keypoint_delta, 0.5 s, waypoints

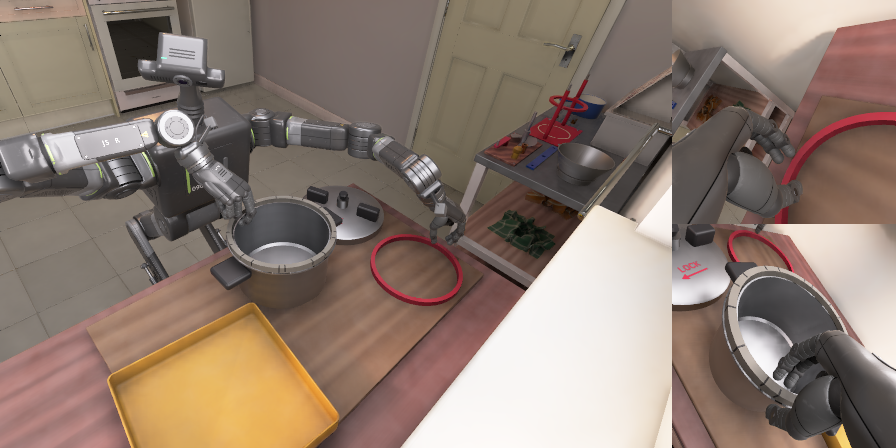R -177 554 654, 0 100 0, 96 0 -27, 26, tips 15 27 125, 24 67 125, 6 67 125, -10 40 66, -21 39 60. L 343 649 732, 0 100 0, -99 0 -14, 26, tips 15 -26 124, 23 -67 125, 6 -68 125, -10 -40 66, -21 -39 60. Base. Camera 720, 6 65 76, 100 -9 0

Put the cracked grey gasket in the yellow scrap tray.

R500501500512499496486499503t500509500i500493500m500495500r500500500l500500500 L500500500t500500500i500500500m500500500r500500500l501500500 B500500500
